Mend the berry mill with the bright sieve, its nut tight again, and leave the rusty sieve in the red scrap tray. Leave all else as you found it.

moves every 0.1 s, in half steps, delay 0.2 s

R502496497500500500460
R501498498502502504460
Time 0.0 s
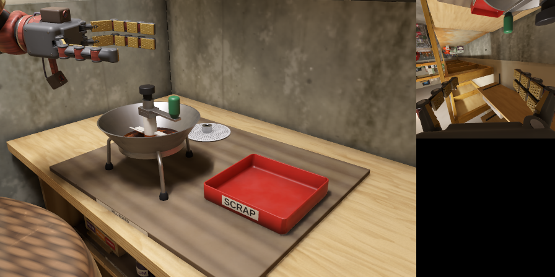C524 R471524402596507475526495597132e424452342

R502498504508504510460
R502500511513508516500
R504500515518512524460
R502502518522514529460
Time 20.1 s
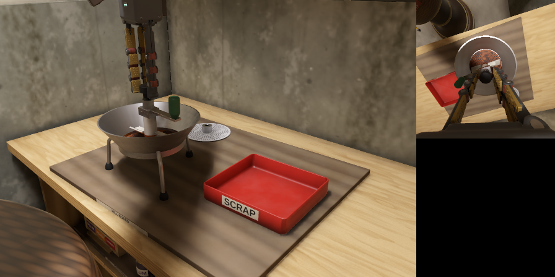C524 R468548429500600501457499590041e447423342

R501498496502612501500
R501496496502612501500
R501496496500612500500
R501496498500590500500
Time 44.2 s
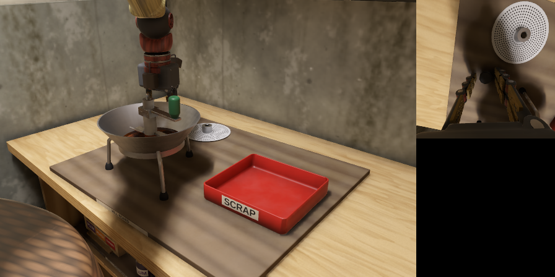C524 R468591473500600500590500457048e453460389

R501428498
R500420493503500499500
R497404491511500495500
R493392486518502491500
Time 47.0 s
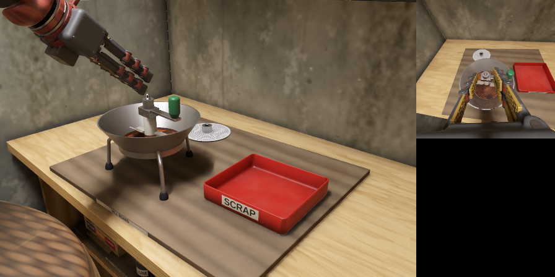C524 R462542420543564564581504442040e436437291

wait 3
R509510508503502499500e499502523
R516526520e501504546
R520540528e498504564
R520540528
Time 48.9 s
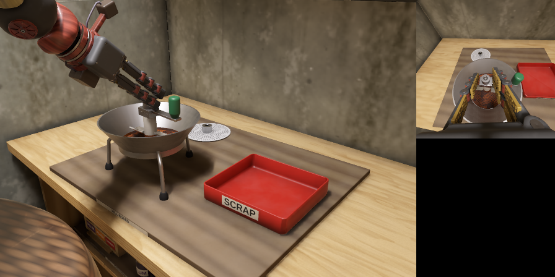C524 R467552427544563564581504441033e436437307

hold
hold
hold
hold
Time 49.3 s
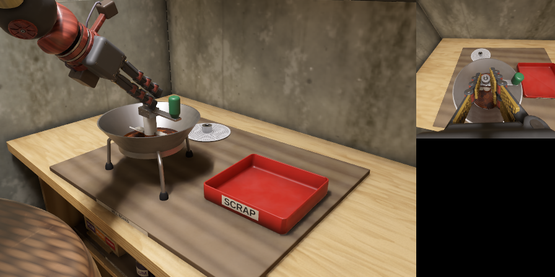C524 R467552428544563564581504441023e436438307

hold
R502482497
R502464497
R502444497
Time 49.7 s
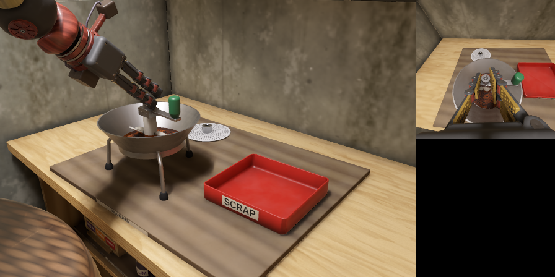C524 R467552428544563564581504441022e436438307

R502436497
R501444498
R501460498
R501478498
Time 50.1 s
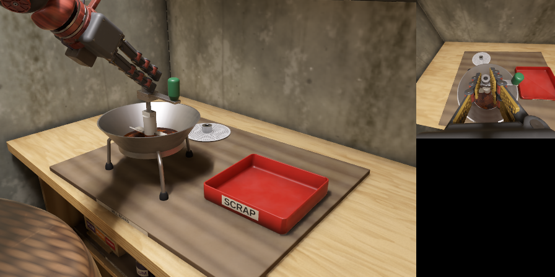C524 R467542427544563564581504441022e436432304

hold
hold
hold
R507492478500504500500
R514490457500506500500
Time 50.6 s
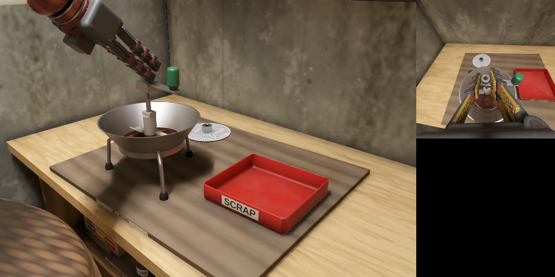C524 R467538427544563564581504441022e436428303

R524498427503510502500
R533512407505512503500
R540526397504514505500
R540534400502516504500
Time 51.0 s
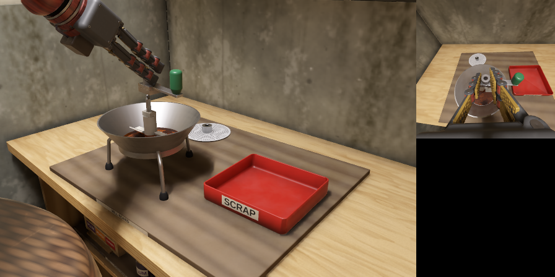C524 R471538418546563563578506437022e436427296

R539546408502516504500
R537562416502516504500
R528578432505514503500
R520590448505510503500
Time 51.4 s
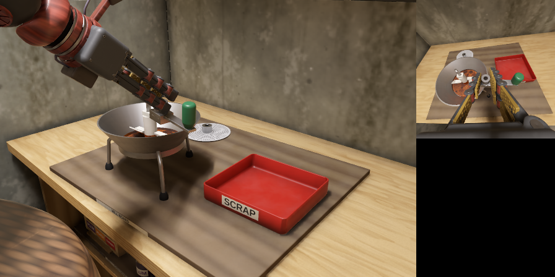C524 R478547398550563560571510430022e434433281

R511590469503506502500
R504586483502502504500
R502580494
R499578494502500504500
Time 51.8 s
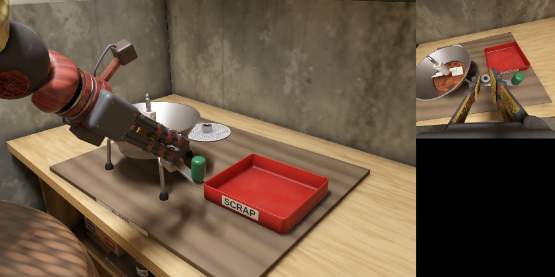C524 R482564390552562559566514427022e434438286

R498570496503500502500
R498554496503500502500
R499536494
R501522496
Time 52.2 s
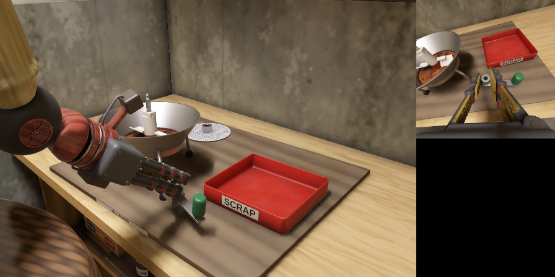C524 R482580390551562560566516427022e439439311

R501516496
hold
R501500498
hold
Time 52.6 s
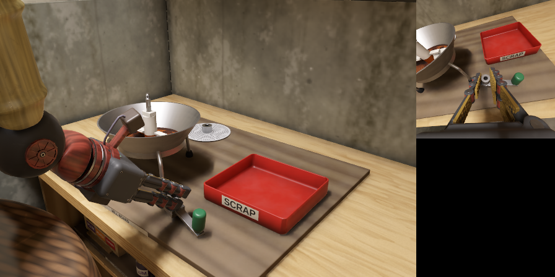C524 R482585389551562560566517427022e441442321

hold
R501498498500498500518
hold
hold
hold
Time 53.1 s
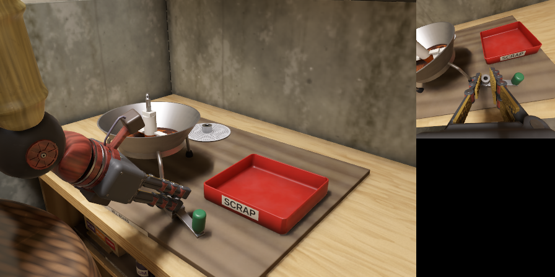C524 R482586389550562560566517427022e441442322

hold
hold
hold
hold
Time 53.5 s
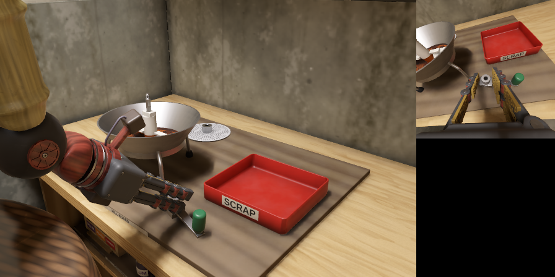C524 R482586390550562561567517427038e442442322

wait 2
R493482488
R486466478500500500504
R477448470
R474440471
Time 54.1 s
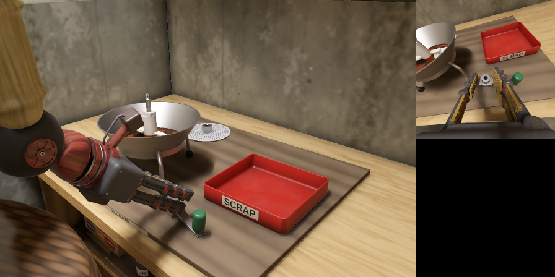C524 R481584388550562561567517427040e441441322

R467426488499496497500
R461416508498494496500
R457410532496492492500
R458414549494492491500
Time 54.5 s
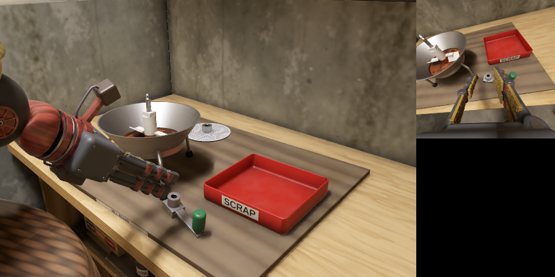C524 R474571384550562561568516429044e438431313

R459428569495492489500
R461442580497494491500
R465460592497494491500
R471474598497496491500
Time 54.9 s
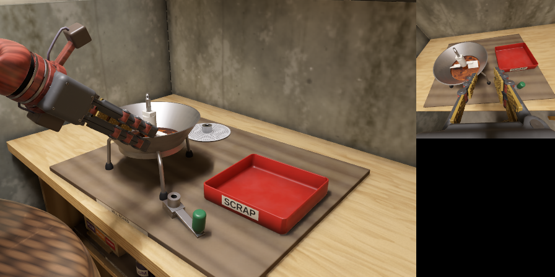C524 R466556395550561561572509432044e435419310

R480490595497498491500
R488500583497500491500
R498508557
R504510534
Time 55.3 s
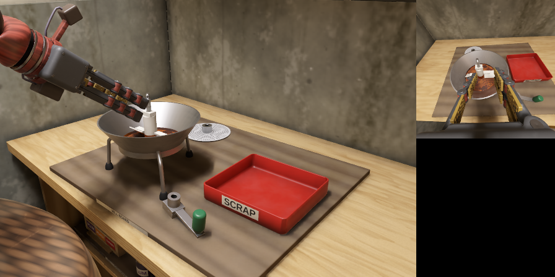C524 R461552412553560560574503433044e432418324

R505506511503500499500
hold
hold
hold
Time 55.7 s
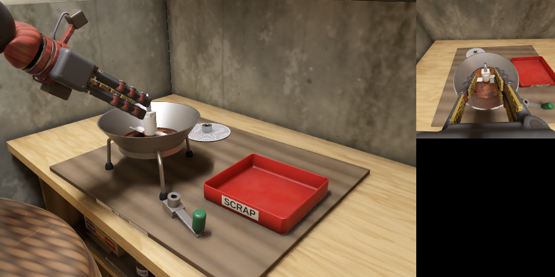C524 R461554421555559559573500432044e430421333

hold
R509510508
R517526518503502499500
R524538525
R527542525
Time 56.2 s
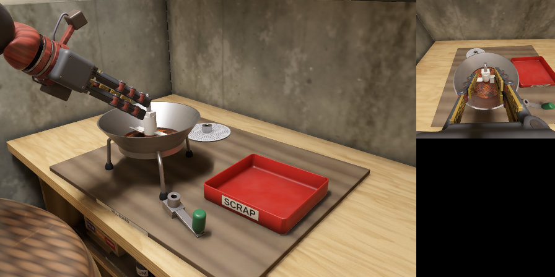C524 R461555422555558560573500432044e430422333

R523532520
R515522510
R508508503
hold
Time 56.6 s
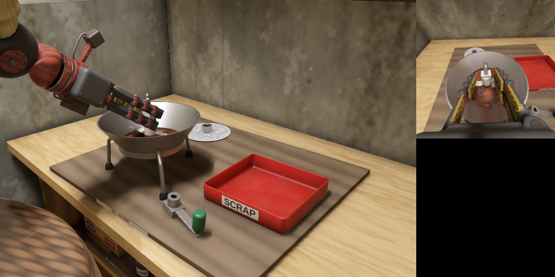C524 R466563427556558560573501431044e431429342

hold
R501498496500500500470
hold
hold
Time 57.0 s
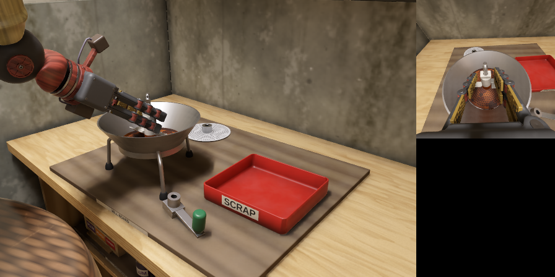C524 R466565428556557560573501431044e432430343

R501496498
hold
hold
hold
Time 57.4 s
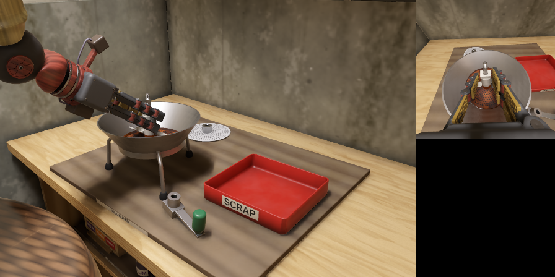C524 R466565428556558560573501431030e432430343

hold
hold
hold
hold
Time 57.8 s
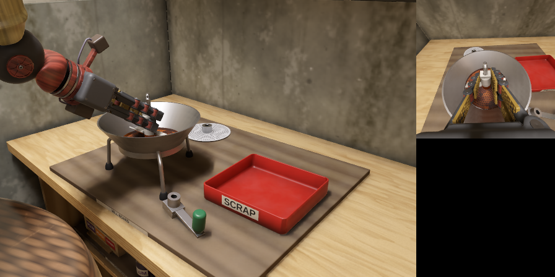C524 R466565428556558560573501431026e432430343

hold
R501484498
R501468498
R501446498
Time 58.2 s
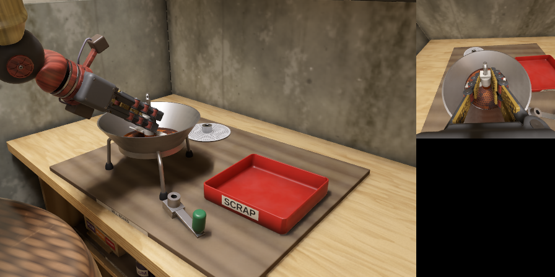C524 R466565428556558560573501431026e432430343

R499432497
R499422497
R501420498
R501422498
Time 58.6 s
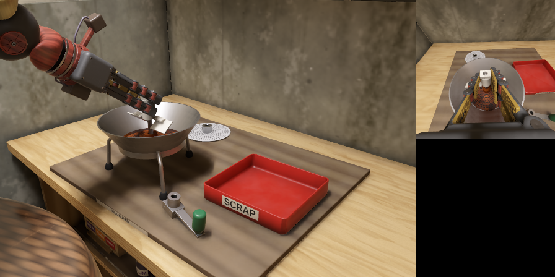C524 R466554428556558560573501431026e432424338

R501428498
R501446498500500500500
R502464497
R502480497
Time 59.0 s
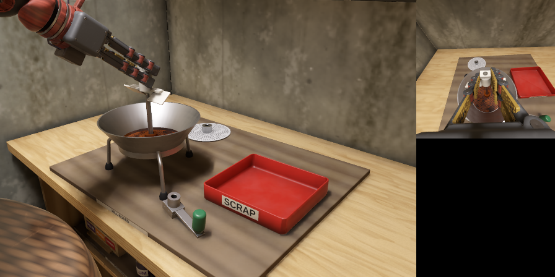C524 R466540428556558560573501432026e433415328

hold
hold
hold
hold
R523492501500504500500
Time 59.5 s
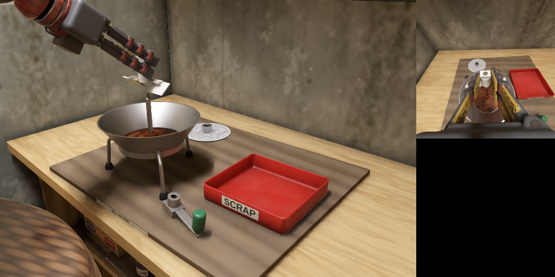C524 R466537428556558560573501432026e433413325

R550492504500508500500
R581502508500510500500
R599518510502512501500
R608534512502512501500
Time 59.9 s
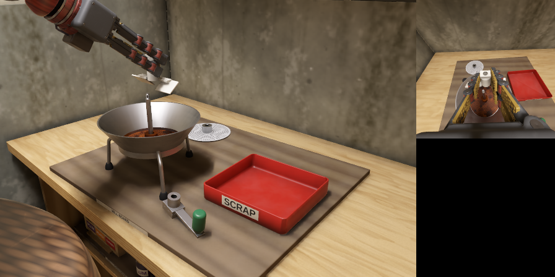C524 R473536429558558558571501429026e435413325

R608542512500510500500
R604550509501508498500
R602552510501508498500
R598558508
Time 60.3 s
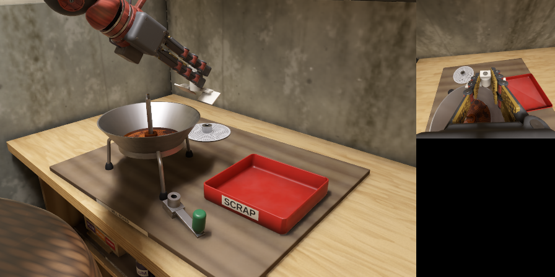C524 R494544432561558553565501424026e441418333

R598558508500506500500
R598564505
R595564505500504500500
R590570505502504501500
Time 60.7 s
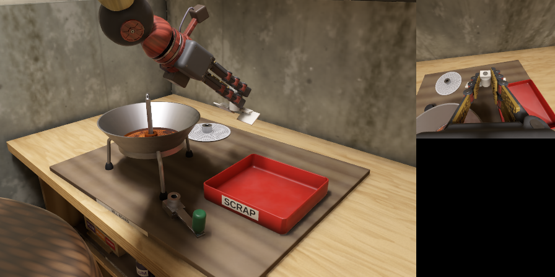C524 R514556434564558551562501421026e451427343

R588570505
R578572502501502498500
R567568501
R542560499
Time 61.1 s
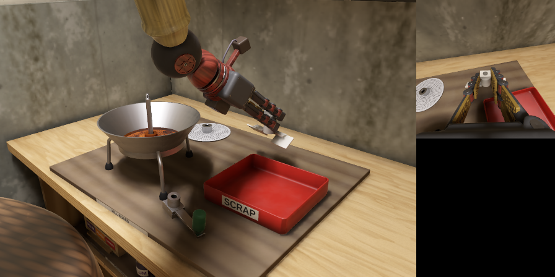C524 R533570436564559549560501420026e462440351

R522544500
R505530496
R499520497
hold
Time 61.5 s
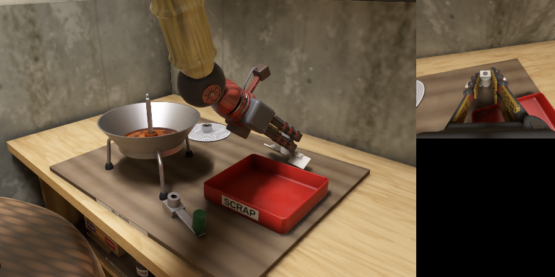C524 R541582437565558549560501420026e469451356

R500502500
hold
Re513492521
hold
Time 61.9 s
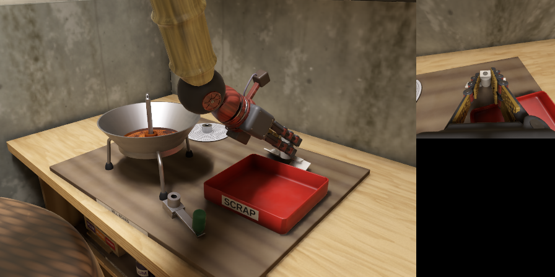C524 R541584436565558549560501420026e470453357

hold
hold
R499498497502500501518
hold
hold
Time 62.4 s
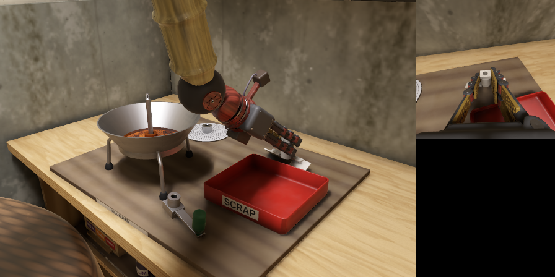C524 R541584436565558549560501420026e471453358

hold
hold
hold
hold
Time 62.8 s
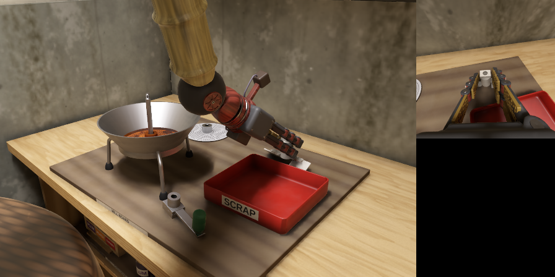C524 R541584436565558549560501420038e471453358

hold
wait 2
R488480489
R474464481
R463446473500500500500
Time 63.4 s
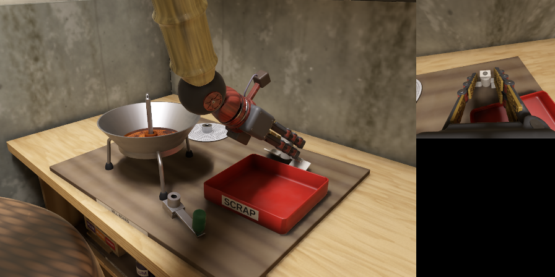C524 R541584436565558550560501420044e471453358

R454440467
R440434467499498502500
R423432468499496502500
R409434471496492502500
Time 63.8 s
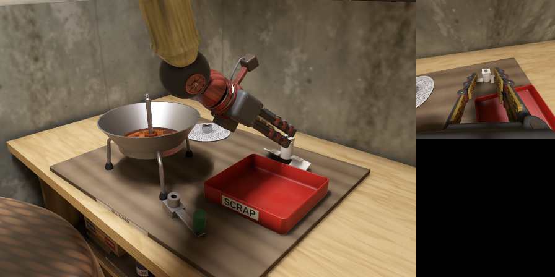C524 R533574431565558550560501420044e466444352

R400442474496492502500
R397448475496490502500
R396454472498490503500
R398454466498490503500
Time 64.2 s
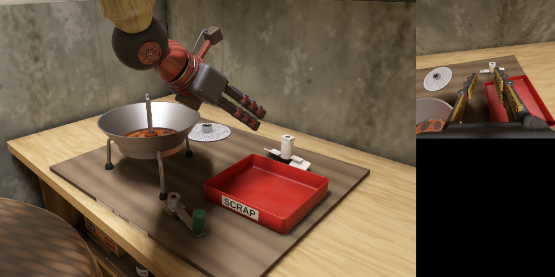C524 R514562425562560552564501423044e455431342

R398456461498490503500
R396458462496488502500
R395466463496486502500
R391480473496484502500
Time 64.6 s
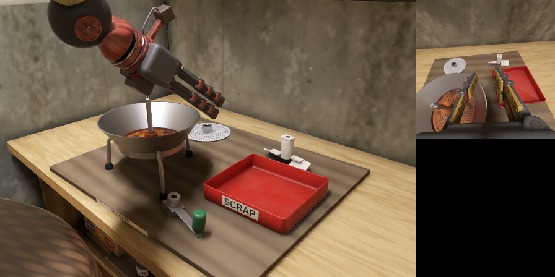C524 R493553419557561555569501428044e444421331

R389494486498482503500
R395512502498480503500
R410524517498482503500
R442530522496486502500
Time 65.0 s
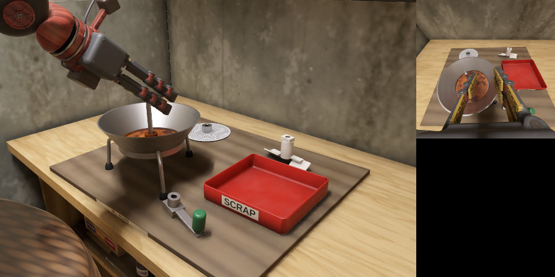C524 R471550414550563560576500435044e437415323

R470528521
R491516511
R496504502502498501500
R501496496
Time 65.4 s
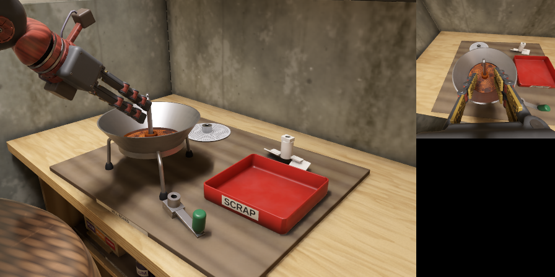C524 R460556419545564562581499441044e433418328

hold
hold
R507512507
R513526516
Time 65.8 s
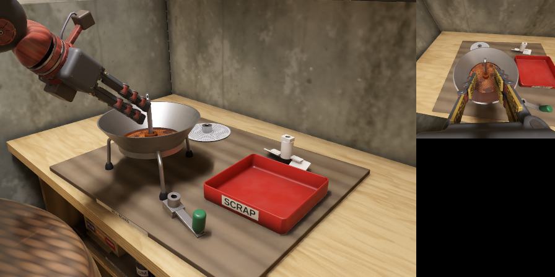C524 R460556418545564562581500442044e433419328

R521540523
R523542527
R522544524
R519540522
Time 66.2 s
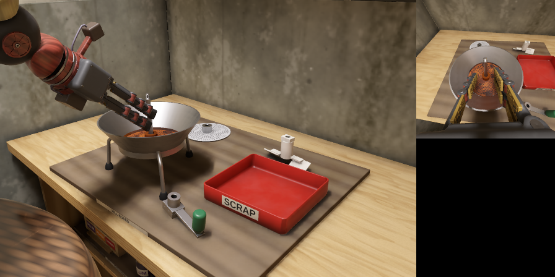C524 R463562423545564562581500442044e434423333

R515530517
R511518512
R507506504
hold
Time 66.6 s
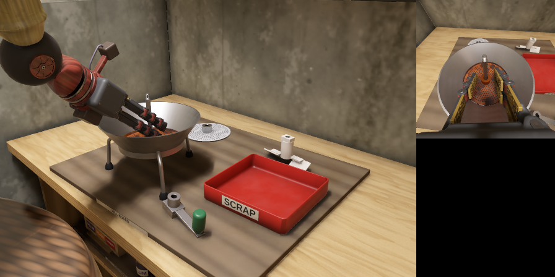C524 R467570428545564562581500442044e436430341

R501498496
R499498497500500500470
hold
Re502494516
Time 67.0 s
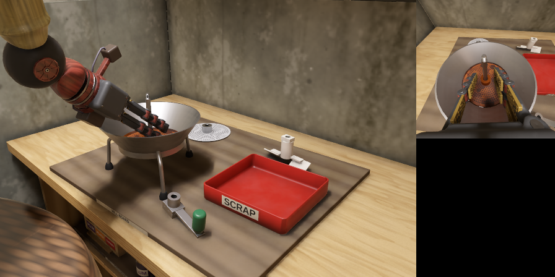C524 R467571428545564562581500442044e436431343

hold
hold
hold
hold
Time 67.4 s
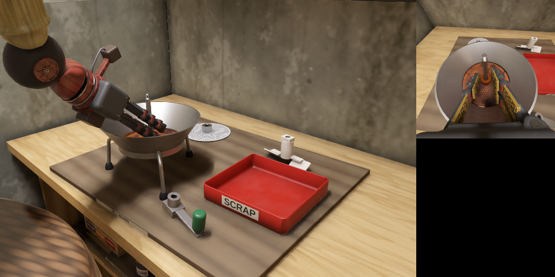C524 R467571428545564562581500442027e436431344

Re502496508
hold
hold
hold
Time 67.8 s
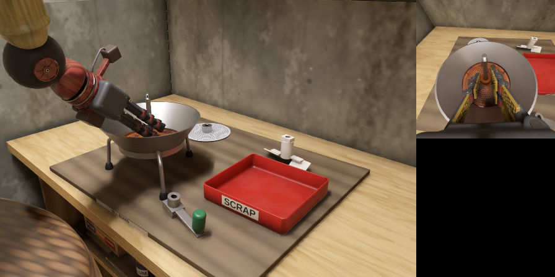C524 R467571428545564562581500442026e436431344

hold
R502482497
R501466498
R501444498
R501432496
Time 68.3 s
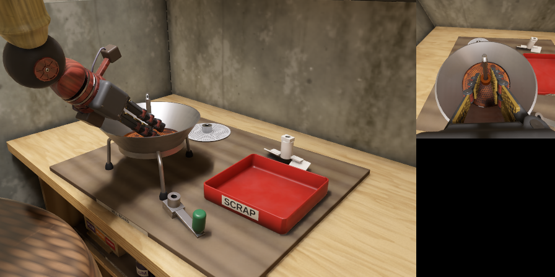C524 R467570428545564562581500442026e436430343

R502420497
R501416498
R501418498
R501426498
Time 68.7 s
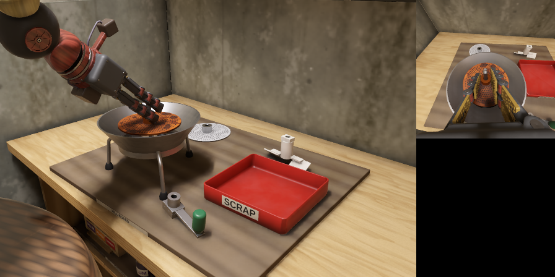C524 R467558428544564562581500442026e436422335

R501444498
R501462498
R501480498
hold
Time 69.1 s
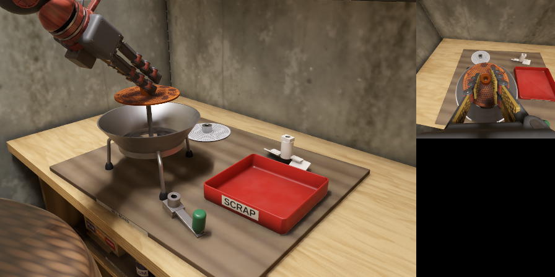C524 R467544428544564562581500442026e436413326

hold
hold
hold
R519486489500504500500
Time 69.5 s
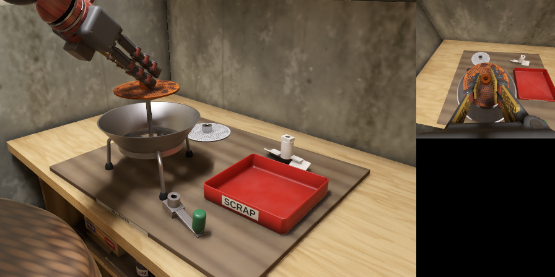C524 R467542428545564562581500442026e436412325

R540478479500508500500
R570476467502516501500
R589482456502522501500
R601500452500526500500
R601520452498526499500
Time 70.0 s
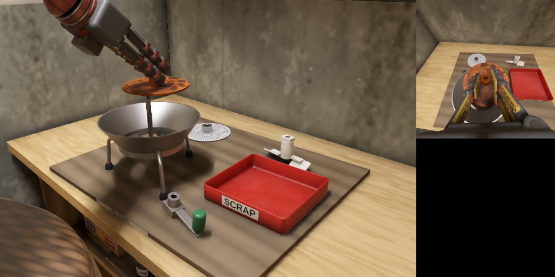C524 R474539425548564560578500438026e438410322

R599538456498526499500
R594546457500524500500
R588556458501524498500
R583566459501522498500
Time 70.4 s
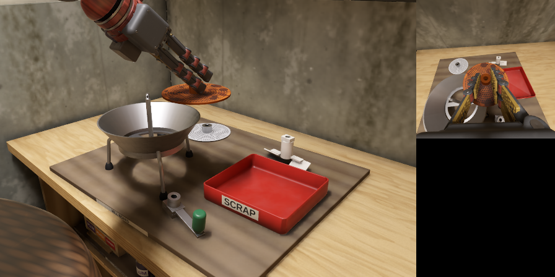C524 R494542416557565551567500425026e442412323

R575578463499520497500
R567586468498516499500e548558565
R555594472500514500500
R545598475500512500500
